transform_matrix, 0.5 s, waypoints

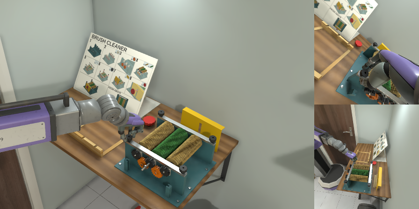R 647 -198 138, 0 0 -100, 100 0 0, 22, tips 15 27 123, 24 64 123, 6 64 124, -8 32 78, -18 32 70. Base. Camera -41 -810 955, 66 47 -59, 61 -79 5
matrix: 0.005 1.000 0.001 0.647 1.000 -0.005 -0.002 -0.198 -0.002 0.001 -1.000 0.138; gripper: 0.022; thumb: 0.015 0.027 0.123; index: 0.024 0.064 0.123; middle: 0.006 0.064 0.124; ring: -0.008 0.032 0.078; little: -0.018 0.032 0.070
base: 0.000 0.000 0.000

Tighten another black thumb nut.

matrix: 0.206 0.979 -0.001 0.648 0.979 -0.206 -0.001 -0.199 -0.002 -0.001 -1.000 0.137; gripper: 0.000; thumb: 0.021 0.071 0.097; index: 0.020 0.039 0.115; middle: 0.005 0.043 0.112; ring: -0.008 0.030 0.071; little: -0.016 0.031 0.063
